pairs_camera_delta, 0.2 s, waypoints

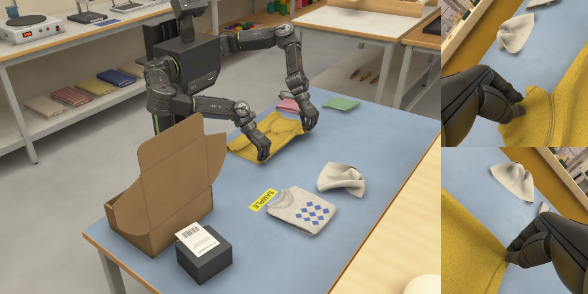R 166 37 1485, 10 86 50, 76 26 -60, 0, tips 10 32 105, 14 42 105, 2 41 105, -10 38 103, -23 40 92. L 358 -76 1609, 6 85 52, -47 -43 77, 0, tips 12 -30 105, 20 -40 105, 4 -40 106, -11 -38 102, -24 -40 92. Base. Camera 882, -4 -84 -55

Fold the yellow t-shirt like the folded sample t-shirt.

R: position x=-7 y=-12 z=-1 rotation rx=-1.6 ry=+1.0 rz=-1.5 grip=+1 thumb thumb_x=+4 thumb_y=+22 thumb_z=-9 index index_x=+2 index_y=-13 index_z=-5 middle middle_x=+1 middle_y=-6 middle_z=-3 ring ring_x=+0 ring_y=+1 ring_z=+0 little little_x=+0 little_y=+0 little_z=+0 | L: position x=-15 y=-23 z=+0 rotation rx=-1.2 ry=-3.9 rz=-3.0 thumb thumb_x=+2 thumb_y=-22 thumb_z=-8 index index_x=-4 index_y=+10 index_z=-4 middle middle_x=+0 middle_y=+7 middle_z=-3 ring ring_x=+0 ring_y=-1 ring_z=+0 little little_x=+0 little_y=-1 little_z=+0 | base forward=+0 left=+0 turn_left=+0.0
